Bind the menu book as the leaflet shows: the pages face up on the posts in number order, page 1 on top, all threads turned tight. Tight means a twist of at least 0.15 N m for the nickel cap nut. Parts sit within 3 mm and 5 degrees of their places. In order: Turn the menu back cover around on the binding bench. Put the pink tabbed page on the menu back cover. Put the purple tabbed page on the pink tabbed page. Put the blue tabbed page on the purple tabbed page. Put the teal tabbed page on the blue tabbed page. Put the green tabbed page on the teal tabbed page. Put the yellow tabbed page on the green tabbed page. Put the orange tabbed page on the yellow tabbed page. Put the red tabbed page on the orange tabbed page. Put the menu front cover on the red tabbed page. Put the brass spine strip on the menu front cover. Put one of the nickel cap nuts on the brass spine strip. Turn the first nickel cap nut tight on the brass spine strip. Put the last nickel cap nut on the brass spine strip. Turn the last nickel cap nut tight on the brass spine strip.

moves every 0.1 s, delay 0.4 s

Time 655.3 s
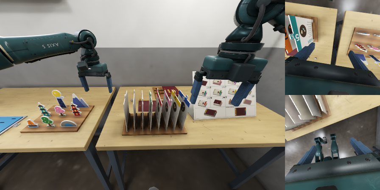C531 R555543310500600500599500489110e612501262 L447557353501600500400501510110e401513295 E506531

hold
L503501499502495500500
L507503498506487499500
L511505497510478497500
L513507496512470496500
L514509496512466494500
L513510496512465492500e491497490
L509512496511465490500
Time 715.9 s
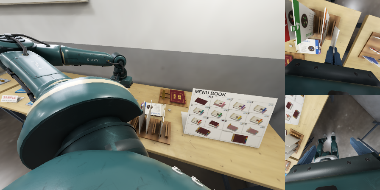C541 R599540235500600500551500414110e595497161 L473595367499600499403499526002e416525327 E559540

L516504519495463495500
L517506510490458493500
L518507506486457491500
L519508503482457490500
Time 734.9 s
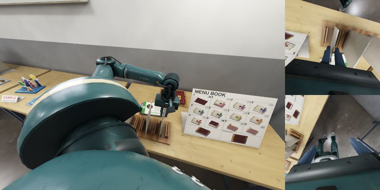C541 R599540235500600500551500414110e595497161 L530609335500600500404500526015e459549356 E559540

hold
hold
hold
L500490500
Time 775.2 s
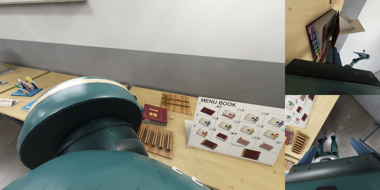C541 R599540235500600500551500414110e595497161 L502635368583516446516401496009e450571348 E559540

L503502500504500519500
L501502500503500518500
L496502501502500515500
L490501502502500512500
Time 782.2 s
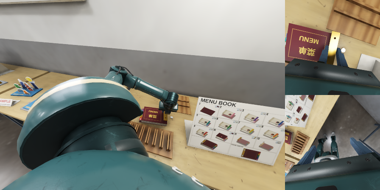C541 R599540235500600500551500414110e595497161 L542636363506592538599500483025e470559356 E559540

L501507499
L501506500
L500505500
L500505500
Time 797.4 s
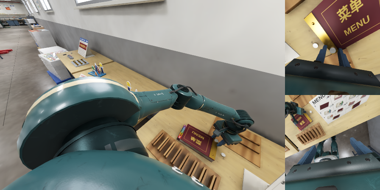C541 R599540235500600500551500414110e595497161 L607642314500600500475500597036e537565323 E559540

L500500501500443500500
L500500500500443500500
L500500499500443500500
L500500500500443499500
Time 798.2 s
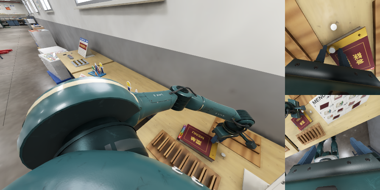C541 R599540235500600500551500414110e595497161 L607642313500600500406500465036e536566323 E559540

L500500500500443500500
L500500500500443500500
L500500500500443500500
L500500499500443499500e498507499
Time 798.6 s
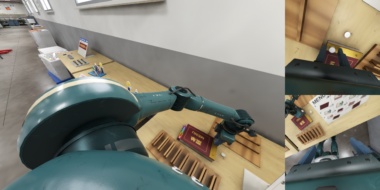C541 R599540235500600500551500414110e595497161 L607642313500600500464500407036e536567322 E559540

L500500500500443499500
L500501501499443500500
L500501500499443500500
L500500499500443500500
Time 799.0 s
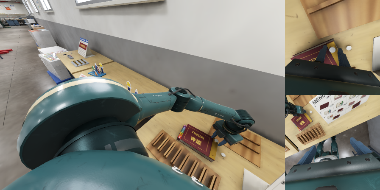C541 R599540235500600500551500414110e595497161 L607642313500600500545500411036e536568322 E559540

L500499500500443500500
L500500500500443500500
L500500500500443500500
L500500500500443500500
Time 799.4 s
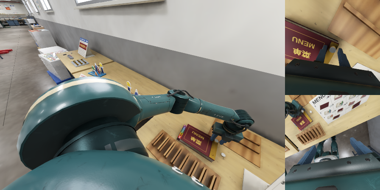C541 R599540235500600500551500414110e595497161 L607643313500600500597500474036e535570322 E559540

L500500500500443499500
L500500500500447499500
L500500500499466500500
L500500500499487500500
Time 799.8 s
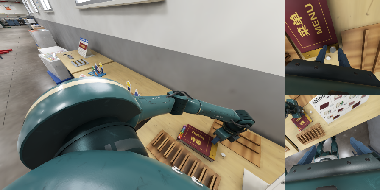C541 R599540235500600500551500414110e595497161 L607643313500600500584500554036e535572321 E559540

hold
hold
L500501500500501500494
L500501501500501500464
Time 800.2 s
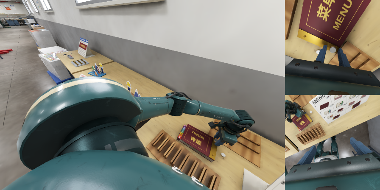C541 R599540235500600500551500414110e595497161 L607642313500600500537500593036e534573321 E559540

hold
L500500501500504500500
L499500500500523500500
L499500500501544500500
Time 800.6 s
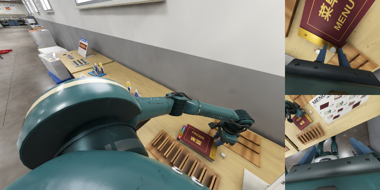C541 R599540235500600500551500414110e595497161 L607643314500600500537500593026e534573321 E559540

L500500500501555501500
L500500500501557501500
L500500500501557500500
L500500500500557500500
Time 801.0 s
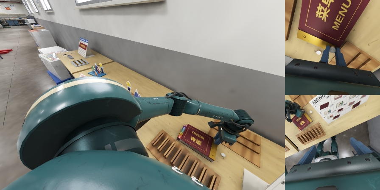C541 R599540235500600500551500414110e595497161 L607643314500600500557500582020e534572321 E559540

L500500500500557500500
L500500500501557500500
L500500500501558500500
L499500500500557500500
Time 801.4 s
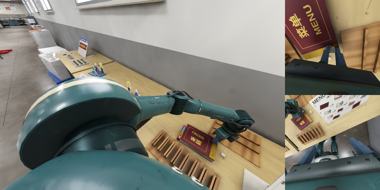C541 R599540235500600500551500414110e595497161 L607643314500600500599500513020e535570322 E559540

L499500500500557501500
L500500500501557501500
L500500500501557500500
L500500500501557500500
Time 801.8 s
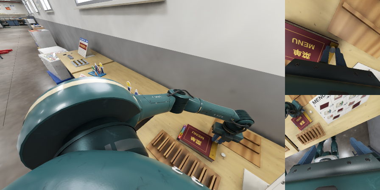C541 R599540235500600500551500414110e595497161 L607643314500600500575500434020e535569322 E559540

L500500500501557500500
L500500500501557501500
L500500500501558501500
L500500500501558500500
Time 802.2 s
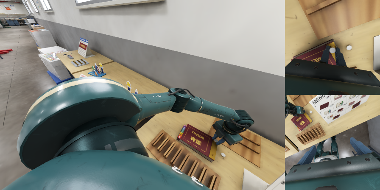C541 R599540235500600500551500414110e595497161 L607643314500600500502500400020e536568323 E559540

L500500500500557500500
L500500500500557500500
L500500500500557500500
L500500500501557500500
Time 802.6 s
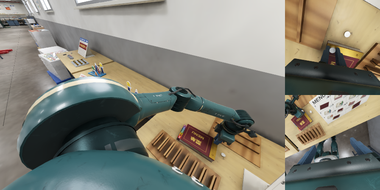C541 R599540235500600500551500414110e595497161 L607643313500600500427500432020e536567322 E559540

L500500500501557500500
L500500500501557500500
L500500500500557501500
L500500500500557501500
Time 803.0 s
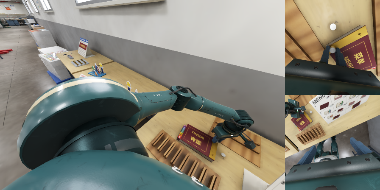C541 R599540235500600500551500414110e595497161 L607643313500600500400500509020e536566323 E559540

L500500500501557500500
L500500500501554500516
L500499500501534500500
L500499500500509501500
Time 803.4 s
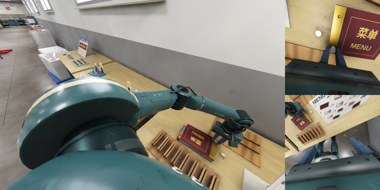C541 R599540235500600500551500414110e595497161 L607643313500600499440501580020e537565323 E559540

L500500500500478500500
L500500500500455500500
L500500501500445500500
L500500500500443500500
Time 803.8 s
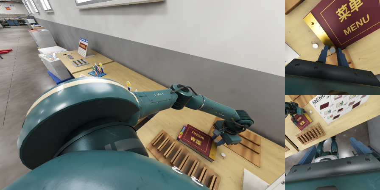C541 R599540235500600500551500414110e595497161 L607643313500600500497500600036e537564323 E559540

L500500500500442500500
L500500500500443499500
L500500500500443499500
L500500500499443499500
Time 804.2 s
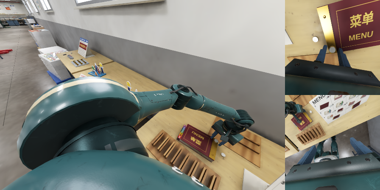C541 R599540235500600500551500414110e595497161 L607643314500600500438500579036e537565323 E559540

L500500500499443500500
L500501500499443500500
L500500500500443500500
L500500500500443500500e498506499
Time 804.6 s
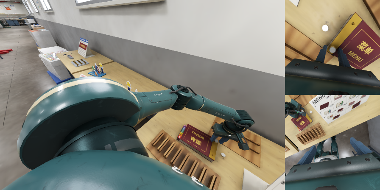C541 R599540235500600500551500414110e595497161 L607643314500600500400500506036e536565323 E559540

L500500500500443499500
L500500500500443499500
L500500500500443500500
L500500500500443500500
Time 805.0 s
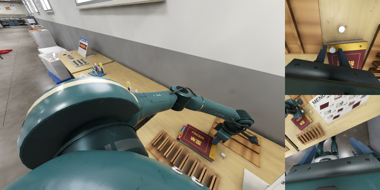C541 R599540235500600500551500414110e595497161 L607643314500600500422500438036e536566322 E559540

L500500500500443500500
L500500500499443499500
L500500500499443499500
L500500500500443500500
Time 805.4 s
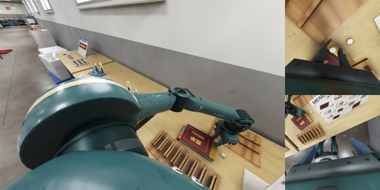C541 R599540235500600500551500414110e595497161 L607643314500600500505500400036e536568322 E559540

L500500500500443500500
L500500500500443500500
L500500500500443500500
L500500499499443500500
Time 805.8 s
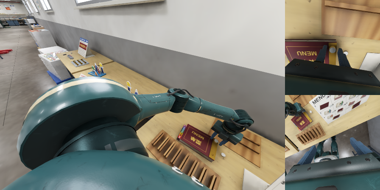C541 R599540235500600500551500414110e595497161 L607642314501600500577499437036e535569322 E559540

L500500500499443500500
L500500501500443500500
L500500500500443500500
L500500500500446500500
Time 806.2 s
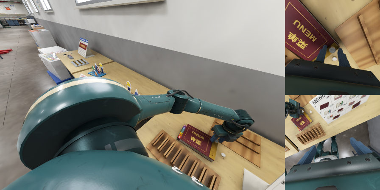C541 R599540235500600500551500414110e595497161 L607643314500600500599500515036e535571321 E559540

L500500500500466500500
L500500500500487500500
hold
hold
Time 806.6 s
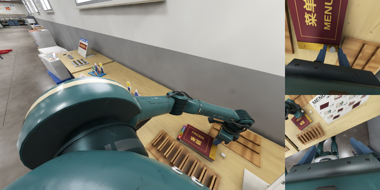C541 R599540235500600500551500414110e595497161 L607643314500600500555500584036e535572321 E559540

L500500501500501500464
L499500501500505500500
L499500500500524500500
L500500500500545500500
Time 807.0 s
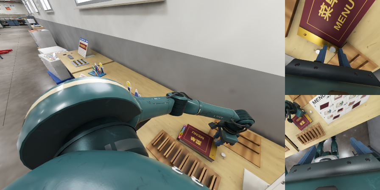C541 R599540235500600500551500414110e595497161 L607643314500600500536500593036e535572321 E559540

L501500500500555500500
L501500500500557500500
L500500500500557500500
L500500500501557500500
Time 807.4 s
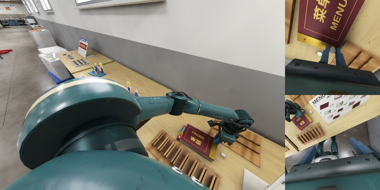C541 R599540235500600500551500414110e595497161 L607643314500600500565500576020e535572321 E559540

L500500500501557500500
L500500500500557500500
L500500499500557500500
L499500500501557500500
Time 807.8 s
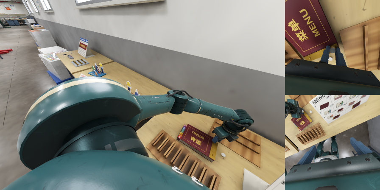C541 R599540235500600500551500414110e595497161 L607643314500600500600500502020e535570322 E559540

L499500500501557500500
L499500500501557501500
L499500500501557501500
L500500500501557501500
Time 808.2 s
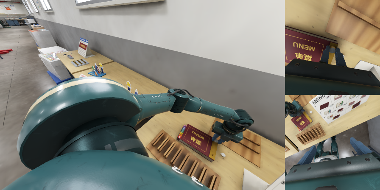C541 R599540235500600500551500414110e595497161 L607643314501600500568499427020e535569322 E559540

L500500501501558500500
L500500501501558500500
L500500501501557500500
L500500501501557500500
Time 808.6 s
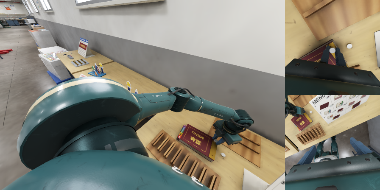C541 R599540235500600500551500414110e595497161 L607643313500600500492500400020e536567323 E559540

L500500501501557500500
L500500501501557500500
L500500501501557500500
L501500501501557500500
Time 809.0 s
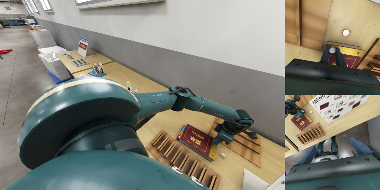C541 R599540235500600500551500414110e595497161 L607643313500600499420500440020e536566323 E559540

L501500500500557500500
L501500500500557501500
L500500499501557501500
L500500499501558500500
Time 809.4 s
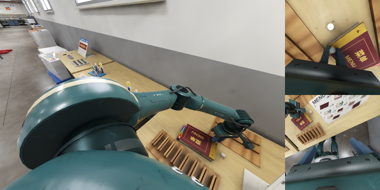C541 R599540235500600500551500414110e595497161 L607643314500600500402500520020e536565323 E559540

L500500499500557500500
L500500499500553501516
L501499499500534500500
L501499499500509500500
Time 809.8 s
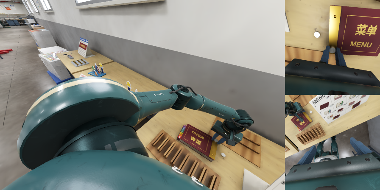C541 R599540235500600500551500414110e595497161 L607643314500600500449500586020e536565323 E559540

L500500501500478500500
L500500500500455500500
L500500500500445500500
R500502501500500500490 L500500500500443500500
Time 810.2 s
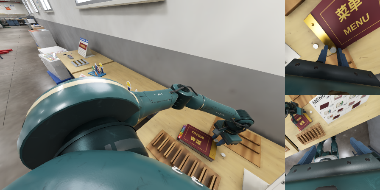C541 R599540235500600500551500414110e595497161 L607643314500600500496500600036e537564323 E559540

R499512508502498498500 L499501500500443500500
R497524516504495495475 L499501500500443500500
R496536525507492492500 L500500501499443499500
R495544530508491491473e508506513 L500500501499443499500
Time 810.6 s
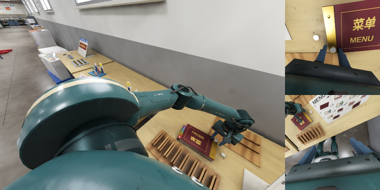C541 R599540235500600500551501414108e595497161 L607642314500600500430500571036e537565323 E559540

R494549533509491491500e509506518 L500500500500443500500
R493550535509490491472e511508524 L500500499500443500500
R493551535508490491500e511510529 L500500500500443500500e498505499
R493551535508491492472e511512534 L500501501500443500500
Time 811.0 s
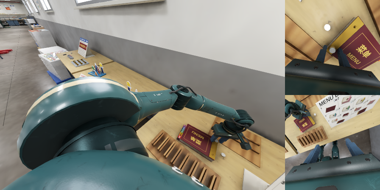C541 R597554245509599509559502420074e598500165 L607643314500600500400500496036e536565323 E559540

R493550535508492492500e510514538 L500501501500443499500
R493550535507492493472e509517541 L500500499500443499500
R493551534507492493500 L500500500499443500500
R493550534507493494480 L500500500499443500500
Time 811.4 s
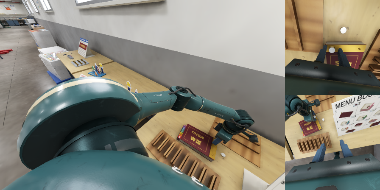C541 R594576260520596522570502429038e602504177 L607643314500600500436500423036e536567322 E559540

R493550535506495494500 L500500500500443500500
R493551535506497494500 L500500500500443500500
R493551535507498495500 L500500500500443499500
R493550534507499495500 L500500500500443500500
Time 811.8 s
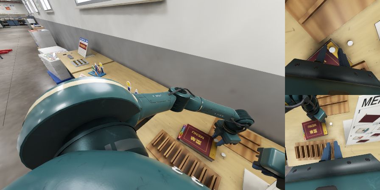C541 R591597274526591533578501437002e606513195 L607642314500600499515499401036e536568322 E559540

R494549533507501495500 L500500500500443500500
R494547532506502495500 L500500499500443500500
R496540527505503496500 L499501500500442500500
R497530521504503497500 L500500500499443499500
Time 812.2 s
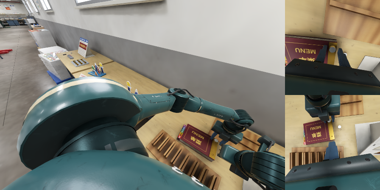C541 R588619288531585542580500440000e605530213 L607643314500600500584500445036e535569322 E559540

R499516511 L500500500499443499500
L500500500500443500500
L500500500500443500500
R501500500 L500500499500447500500
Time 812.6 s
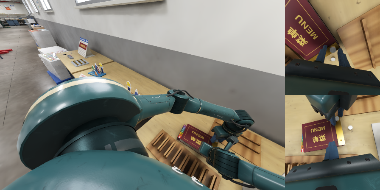C541 R585636300537580546578500438000e600548224 L607643314500600500597500526036e535570322 E559540

L500500500499466500500
hold
L500500501500498500500
hold
